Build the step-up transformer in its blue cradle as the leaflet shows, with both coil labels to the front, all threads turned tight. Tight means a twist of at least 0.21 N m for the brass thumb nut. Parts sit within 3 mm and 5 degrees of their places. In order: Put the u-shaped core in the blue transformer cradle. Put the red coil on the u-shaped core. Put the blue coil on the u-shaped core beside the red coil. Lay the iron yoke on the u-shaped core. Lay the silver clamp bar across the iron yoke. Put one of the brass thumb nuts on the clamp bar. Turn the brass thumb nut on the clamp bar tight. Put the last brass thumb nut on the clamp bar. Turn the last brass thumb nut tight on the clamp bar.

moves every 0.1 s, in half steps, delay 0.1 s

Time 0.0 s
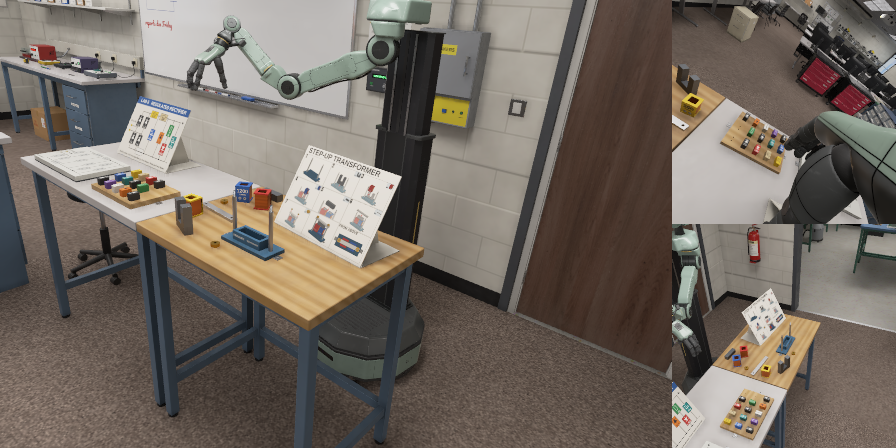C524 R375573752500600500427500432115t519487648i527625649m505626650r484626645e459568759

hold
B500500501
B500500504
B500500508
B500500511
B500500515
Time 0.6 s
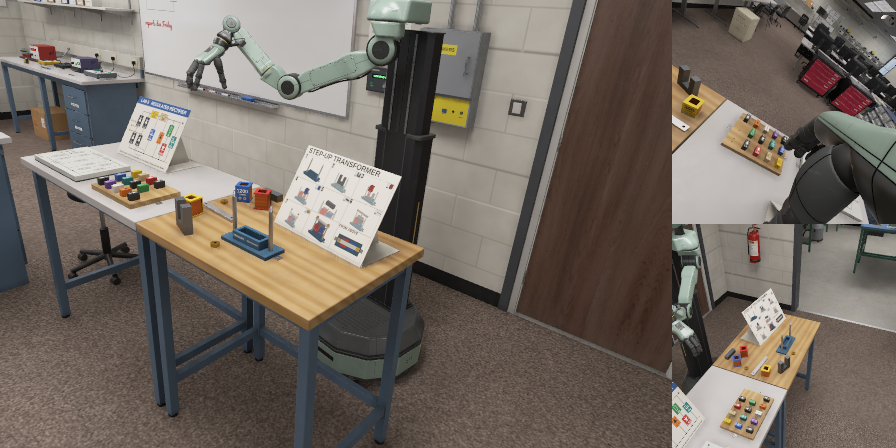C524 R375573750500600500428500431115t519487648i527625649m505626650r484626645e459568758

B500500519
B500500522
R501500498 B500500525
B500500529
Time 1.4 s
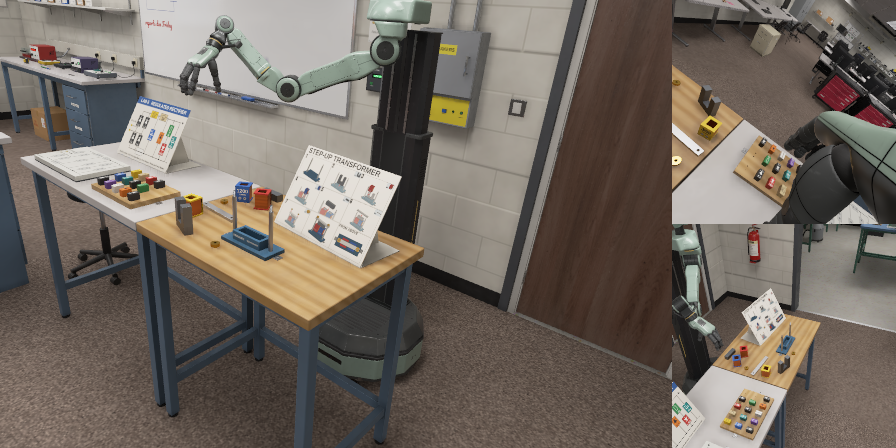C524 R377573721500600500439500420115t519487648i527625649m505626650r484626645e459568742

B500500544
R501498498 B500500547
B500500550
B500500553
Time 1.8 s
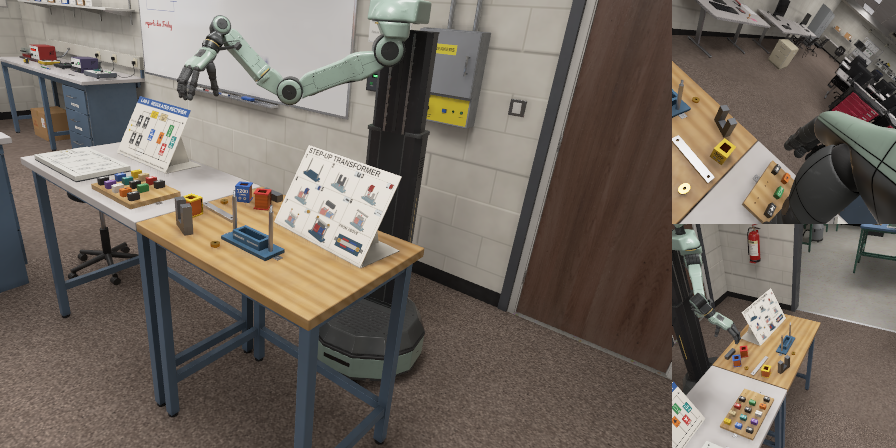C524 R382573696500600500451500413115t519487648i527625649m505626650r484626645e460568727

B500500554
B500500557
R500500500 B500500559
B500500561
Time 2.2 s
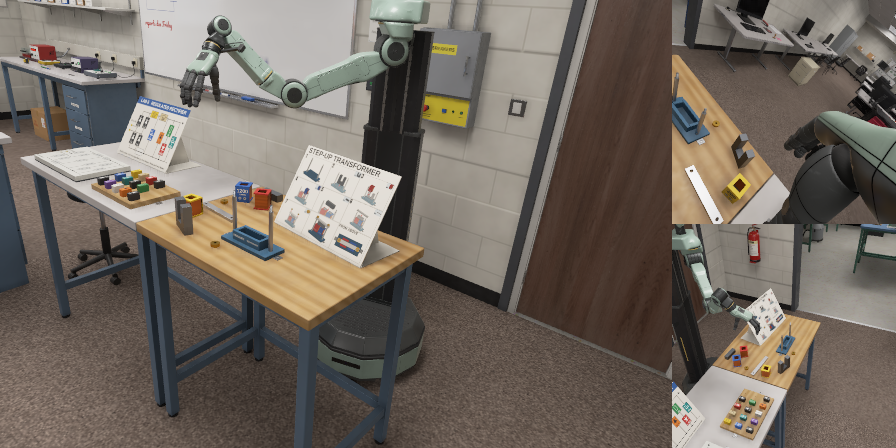C524 R394573666500600500466500406115t519487648i527625649m505626650r484626645e465568710

B500500563
R502500499 B500500564
B500500566
B500500567
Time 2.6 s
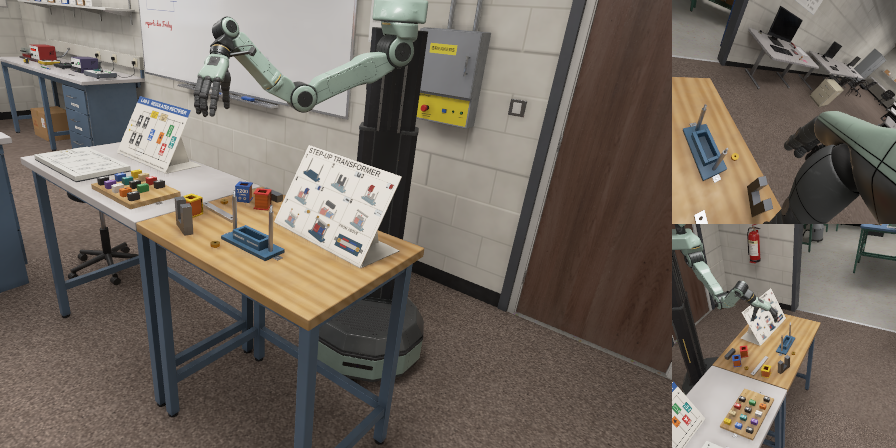C524 R413573634500600500485500401115t519487648i527625649m505626650r484626645e475568692

B500500568
B500500569
B500500569
B500500570
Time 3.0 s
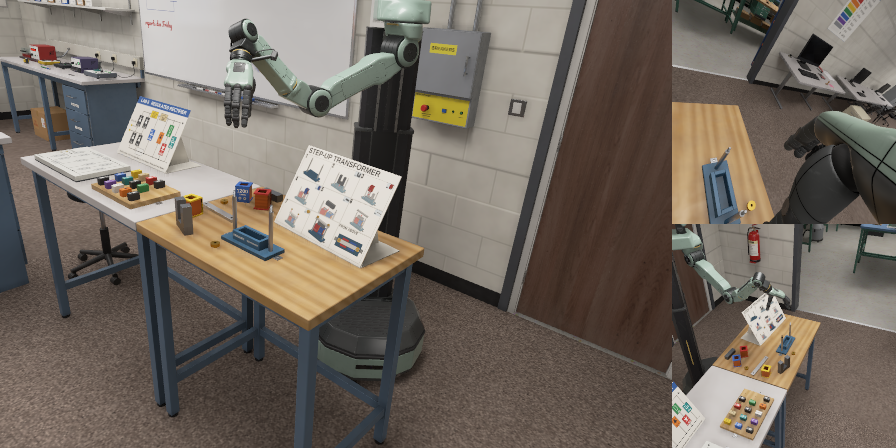C524 R441573605500600500507500400115t519487648i527625649m505626650r484626645e489568675

B500500570
B500500570
B500500570
B500500570
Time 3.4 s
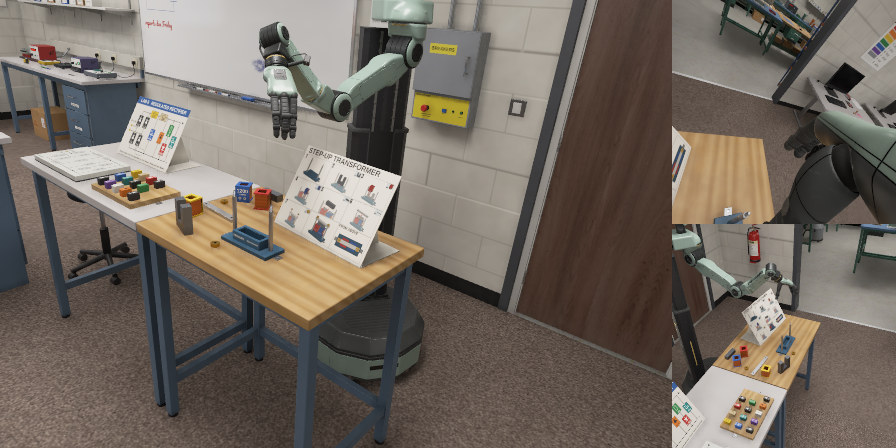C524 R475573582500600500528500404115t519487648i527625649m505626650r484626645e506568660

B500500570
B500500569
B500500568
B500500567
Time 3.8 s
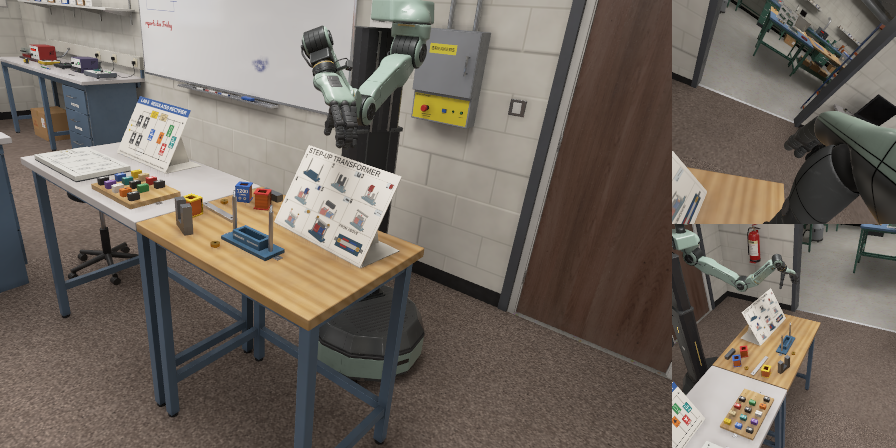C524 R513573567500600500549500413115t519487648i527625649m505626650r484626645e527568650

B500500566
B500500564
B500500562
B500500560
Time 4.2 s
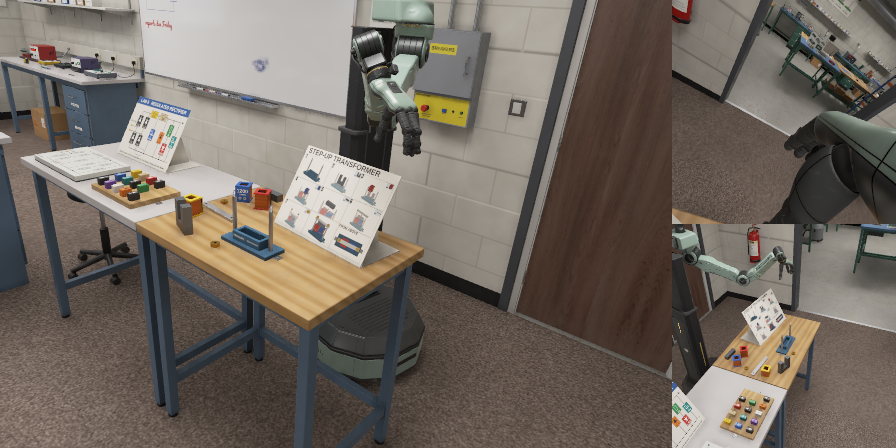C524 R551573561500600500565500424115t519487648i527625649m505626650r484626645e548568645

B500500559
B500500557
B500500555
B500500552
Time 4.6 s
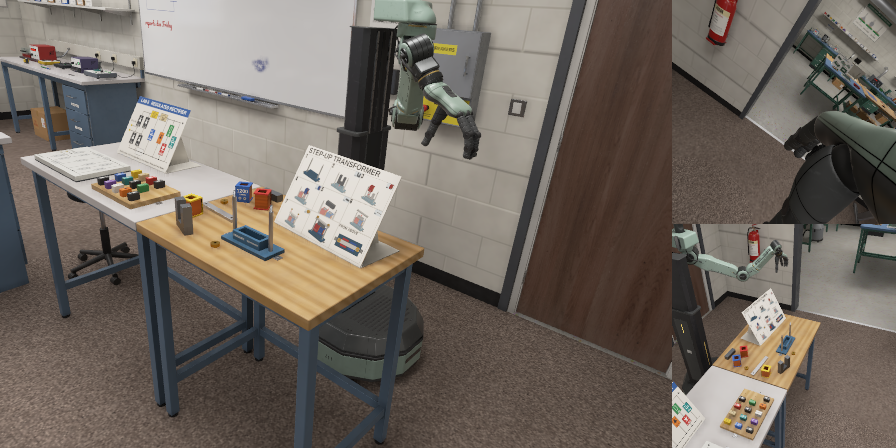C524 R586573562500600500578500438115t519487648i527625649m505626650r484626645e567568644

B500500550
B500500547
B500500544
B500500541
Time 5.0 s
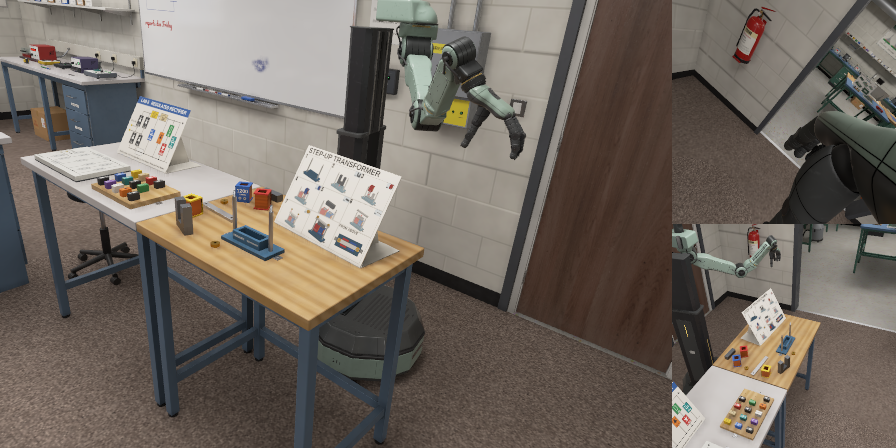C524 R615573568500600500587500451115t519487648i527625649m505626650r484626645e583568646

B500500538
B500500535
R498500499 B500500532
B500500528
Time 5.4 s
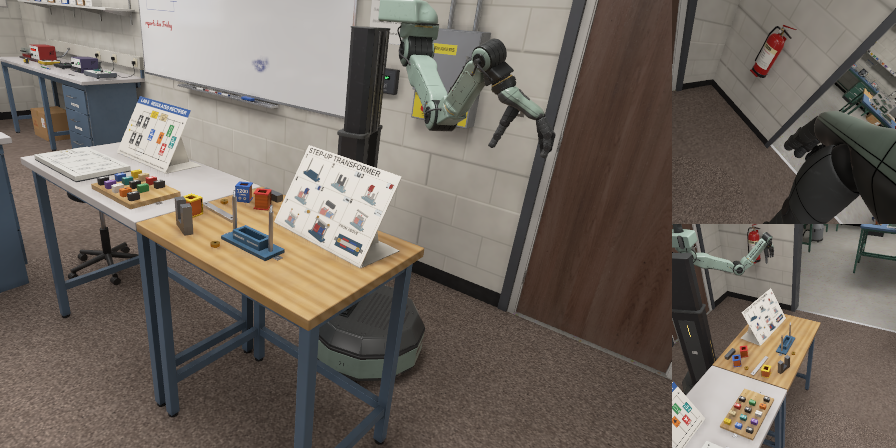C524 R636573576500600500592500462115t519487648i527625649m505626650r484626645e595568649

B500500525
B500500522
B500500518
R498498501 B500500514
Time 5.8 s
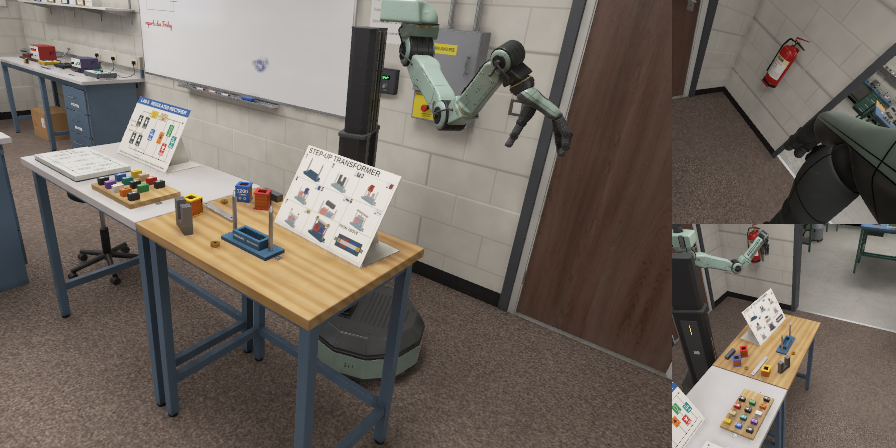C524 R650573582500600500595500469115t519487648i527625649m505626650r484626645e603568652

B500500511
B500500507
B500500504
B501500500
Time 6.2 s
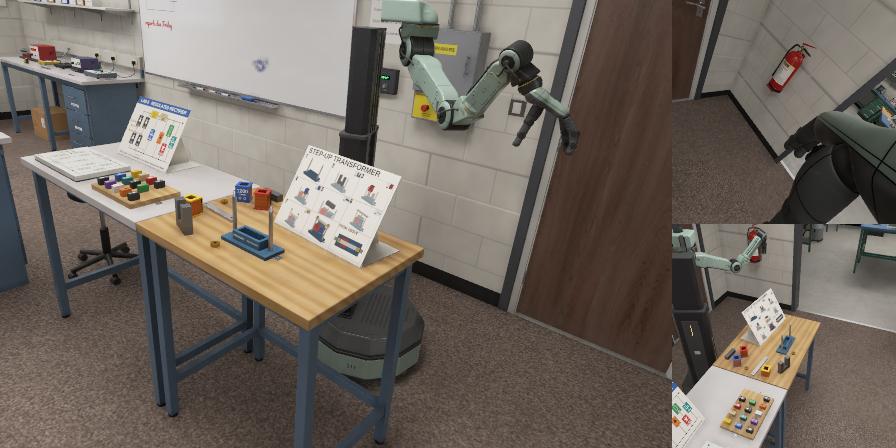C524 R655573585500600500596500473115t519487648i527625649m505626650r484626645e606568654

B503500498
B506500495
B508500493
R502502499 B511500491
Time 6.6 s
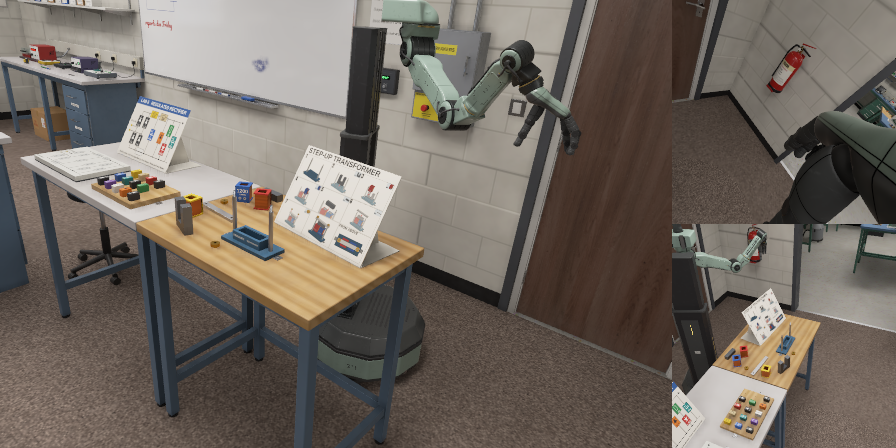C524 R656572584500600500596500472115t519487648i527625649m505626650r484626645e607568653

B514500489
B517500486
B520500484
B523500483
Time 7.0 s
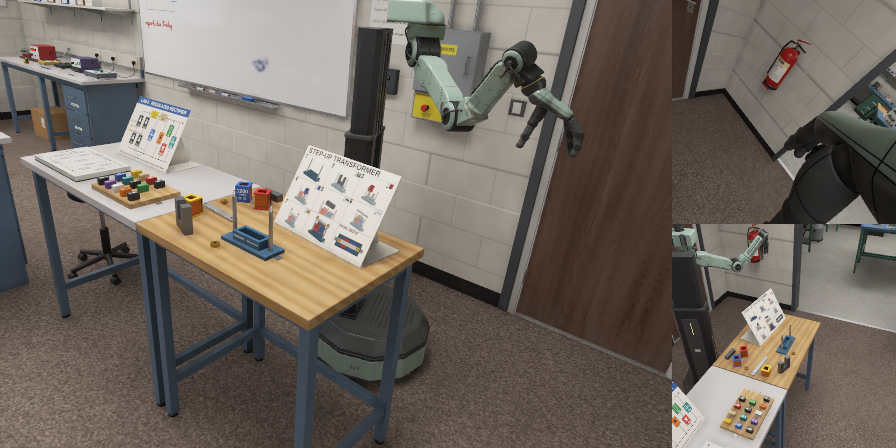C524 R656573580500600500595500469115t519487648i527625649m505626650r484626645e610568650

B525500481
B528499478
R499500498 B530499476
R498500499 B532499477
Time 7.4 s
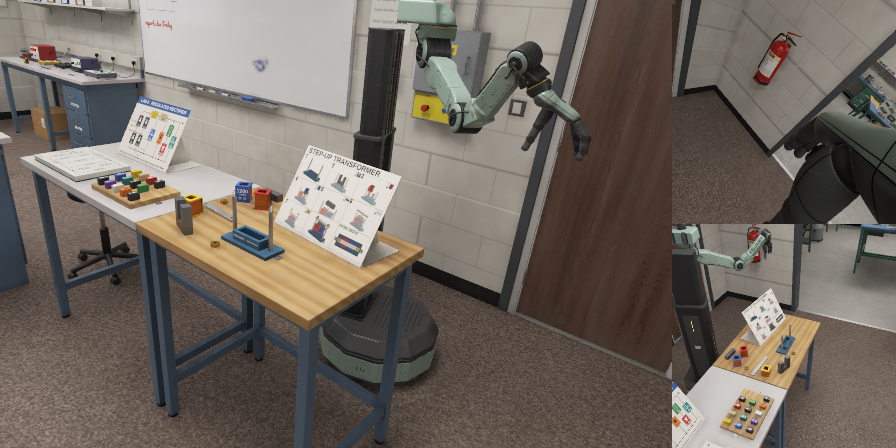C524 R657573571500600500593500463115t519487648i527625649m505626650r484626645e615568644

R500500500 B535499475
B538499472
B540499470
B542499469
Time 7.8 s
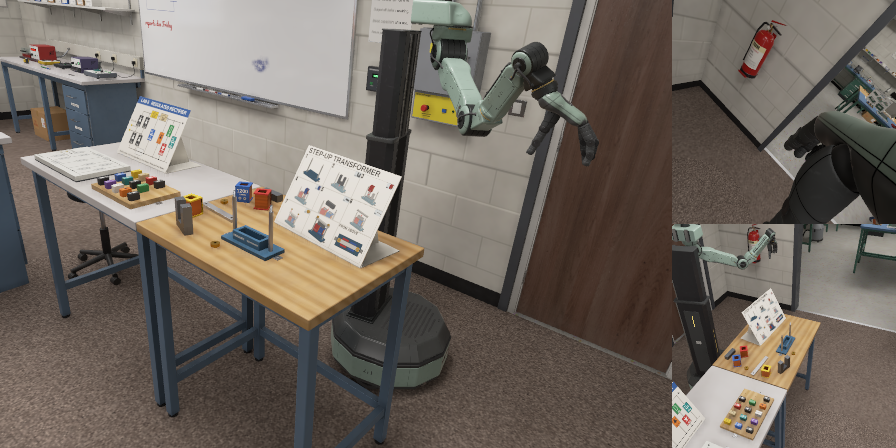C524 R656573559500600500590500456115t519487648i527625649m505626650r484626645e621568635

B545499467
B547498465
B548498463
B550498463
